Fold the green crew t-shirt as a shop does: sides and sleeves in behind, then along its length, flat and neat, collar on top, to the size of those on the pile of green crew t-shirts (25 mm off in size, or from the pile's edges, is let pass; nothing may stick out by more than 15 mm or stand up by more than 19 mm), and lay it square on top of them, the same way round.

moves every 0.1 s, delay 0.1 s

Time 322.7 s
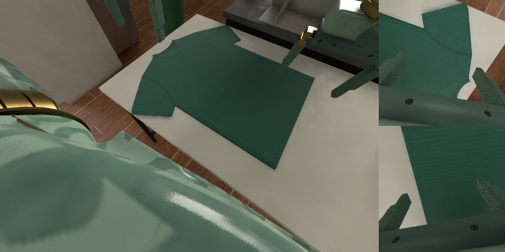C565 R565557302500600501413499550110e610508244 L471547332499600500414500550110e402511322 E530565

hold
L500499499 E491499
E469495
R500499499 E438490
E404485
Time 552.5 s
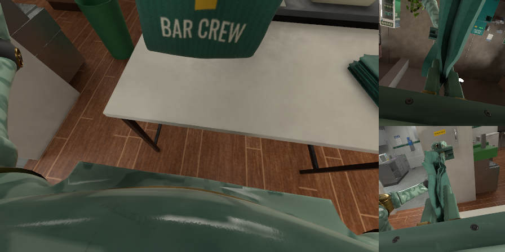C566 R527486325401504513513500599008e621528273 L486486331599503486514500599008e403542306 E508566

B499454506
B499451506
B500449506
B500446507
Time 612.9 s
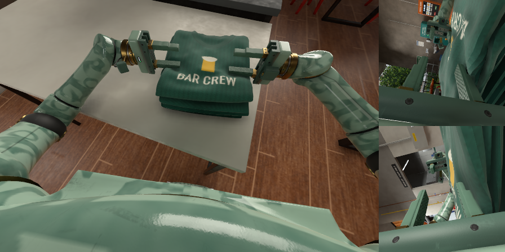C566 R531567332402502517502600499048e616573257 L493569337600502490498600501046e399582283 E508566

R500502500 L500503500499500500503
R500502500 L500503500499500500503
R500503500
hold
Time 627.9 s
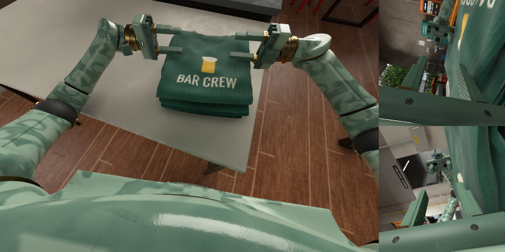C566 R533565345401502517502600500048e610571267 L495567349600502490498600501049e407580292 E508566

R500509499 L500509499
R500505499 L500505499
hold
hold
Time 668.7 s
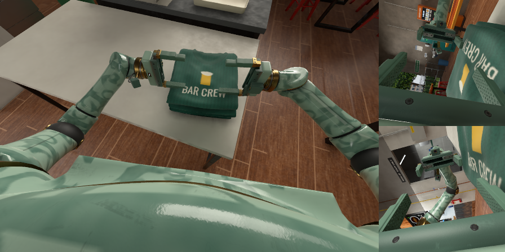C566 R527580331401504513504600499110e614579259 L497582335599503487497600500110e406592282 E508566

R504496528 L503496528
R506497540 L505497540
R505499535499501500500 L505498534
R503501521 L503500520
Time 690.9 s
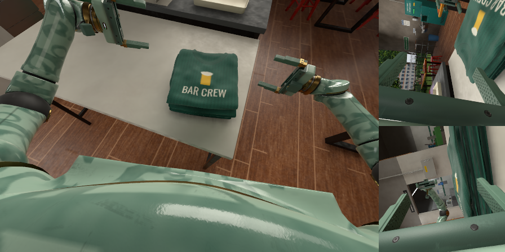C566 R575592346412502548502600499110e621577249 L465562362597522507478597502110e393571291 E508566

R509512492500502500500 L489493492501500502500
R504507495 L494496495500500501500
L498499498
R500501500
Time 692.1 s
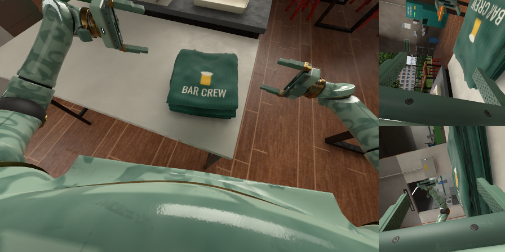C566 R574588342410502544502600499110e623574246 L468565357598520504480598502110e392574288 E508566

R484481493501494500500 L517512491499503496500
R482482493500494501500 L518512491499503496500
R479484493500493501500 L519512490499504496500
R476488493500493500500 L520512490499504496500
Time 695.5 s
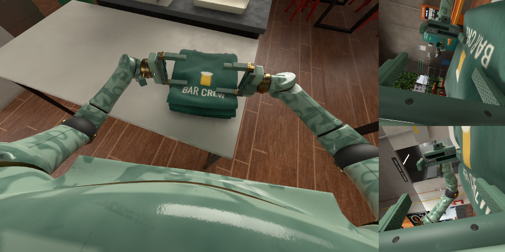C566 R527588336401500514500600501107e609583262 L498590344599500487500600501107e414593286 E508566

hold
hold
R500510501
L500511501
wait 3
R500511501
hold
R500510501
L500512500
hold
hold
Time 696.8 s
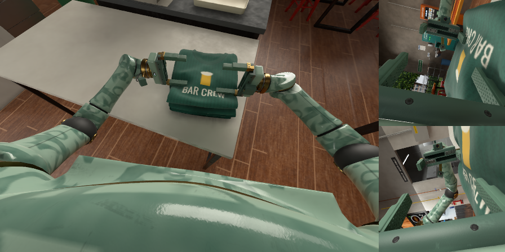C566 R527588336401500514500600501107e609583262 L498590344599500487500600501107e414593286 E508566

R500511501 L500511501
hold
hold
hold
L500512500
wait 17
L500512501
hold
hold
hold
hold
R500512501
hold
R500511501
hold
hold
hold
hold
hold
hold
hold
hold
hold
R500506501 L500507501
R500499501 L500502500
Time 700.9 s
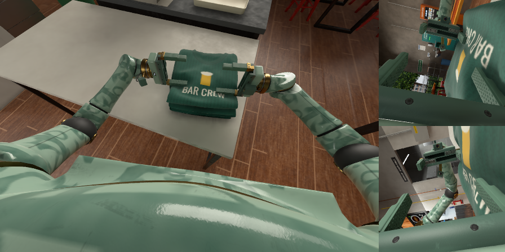C566 R527588336401500514500600501108e609583262 L498590344599501487500600501108e414593286 E508566

R500492501 L500496500
R500485500499499501500 L500490500499500499500
R500482500 L500485500499500499500
R500482499 L499481499
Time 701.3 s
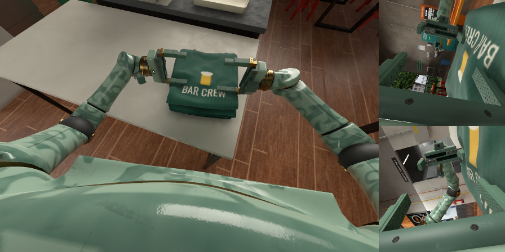C566 R527582335401500513500600500110e611581261 L499586343599500487500600500110e412592286 E508566

R501487500499501500500 L499481499
R504493500499502500500 L497482500500499501500
R514498501500504500500 L490483501500498503500
R526501501500506500500 L482483502500497504500
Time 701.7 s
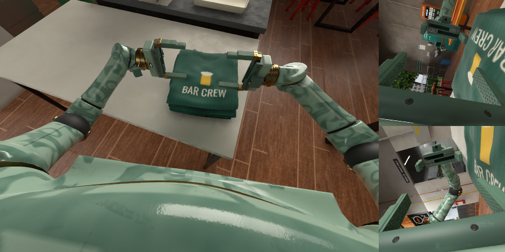C566 R530579336401500516500600499110e613579260 L496578344599502489498600499110e409589287 E508566

R538501502500507500500 L473484503501496505500
R547502503500507499500 L466484505501496505500
R551502504500507499500 L462485505501497505500
R550503504500507500500 L462486505501497505500
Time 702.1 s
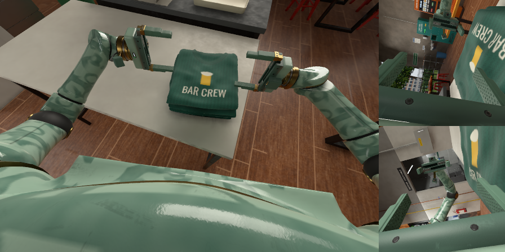C566 R551580337404501528501600499110e620576252 L481571346599511495489599500110e398583286 E508566

R543504505500507500500 L466487504501496504500
R536506505500507500500 L471488502501496504500
R531510504500507500500 L473489502501496504500
R527513504501507500500 L476490502501497504500
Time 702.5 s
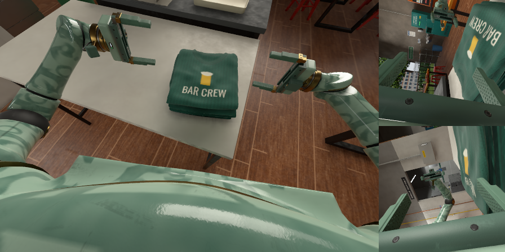C566 R566583339407501537501600499110e623574247 L468566347599517501483599501110e389576283 E508566

R524517504500507500500 L478491501502497503500
R521519504500506500500 L479492501502497503500
R518519503500505500500 L481494500501497503500
R515518503500505500500 L484494500500497503500
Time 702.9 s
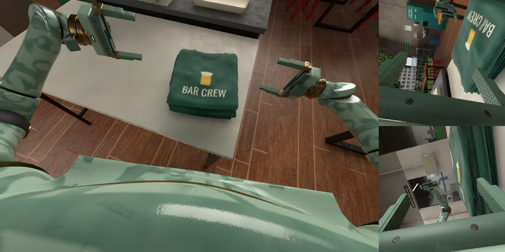C566 R575591341411501545501600499110e623576245 L460562348597522506478598502110e383571280 E508566

R513516503500505500500 L487495500500498502500
R510513503500504500500 L489496500501498501500
R505508502 L493498500501499501500
R501503500
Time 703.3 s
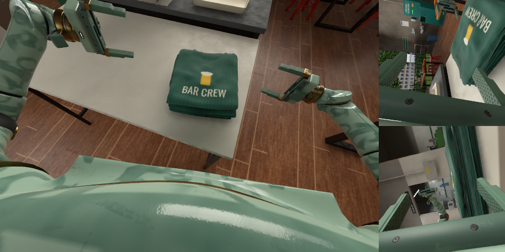C566 R579595342413501549501600499110e622578244 L456561348597523508476597502110e380569278 E508566

hold
hold
R501494495500500498500 L499498497
R501488491500500496500 L498496495500499501500
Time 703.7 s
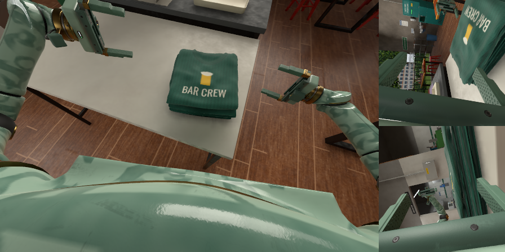C566 R579595341413502549502600499110e623577243 L456561348597524508476597502110e380568277 E508566

R501482487500500495500 L496495492501498502500
R502479485500500495500 L495494491501498502500
R502476483499500494500 L495493490501498502500
R502474481499500493500 L495493489501498502500
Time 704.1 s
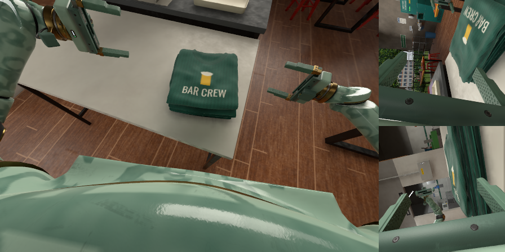C566 R580586335413509549510600498110e629569236 L454558344596526511473596502110e376565274 E508566

R502473479499500492500 L495492488502498502500
R503471479500500492500 L494491487502498502500
R503472480500500493500 L494492488501498502500
R502473481499499493500 L495493489501498503500
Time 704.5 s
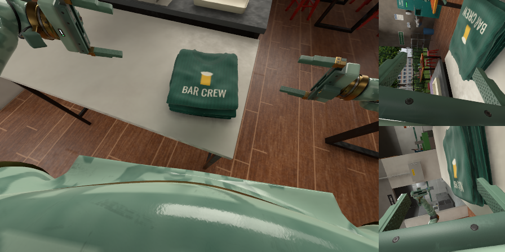C566 R581574327415520550521598497110e635555228 L452555340595529515470595504110e372561268 E508566

R502475482499499494500 L495493490501498502500
R502478484500500494500 L495493490501498502500
R502482486500500495500 L496494491
R501485489500499497500 L497495494501499501500
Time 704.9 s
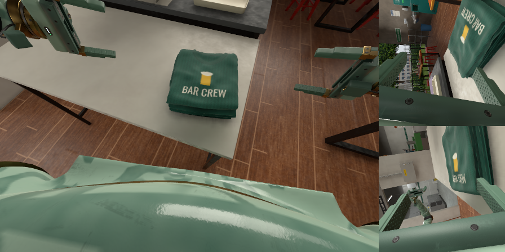C566 R582565320418528549530595496110e638541222 L450552336593532518467594504110e368556263 E508566

R500492494500499498500 L498498497
R500497498500500499500
hold
hold
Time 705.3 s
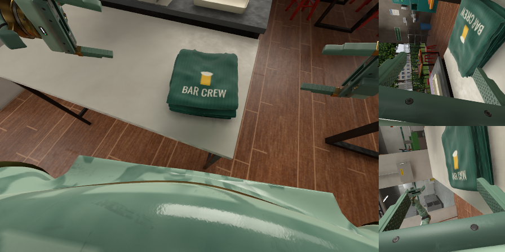C566 R582563318418529549531595496110e638537220 L449552335593532519467594505110e368555262 E508566

hold
hold
hold
hold
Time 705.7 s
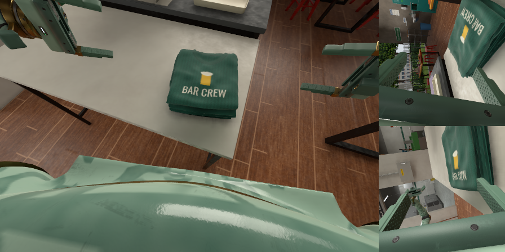C566 R582563319418529549531595496110e638537220 L449552335593532519467594505110e368555262 E508566

hold
hold
hold
hold
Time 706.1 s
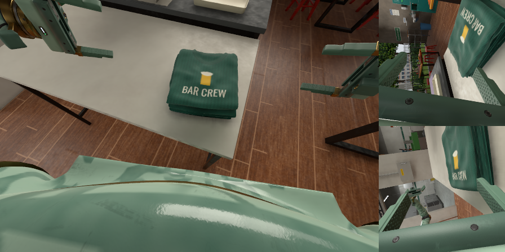C566 R582563319418529549531595496110e638537220 L449552335593532519467594505110e368555262 E508566

done
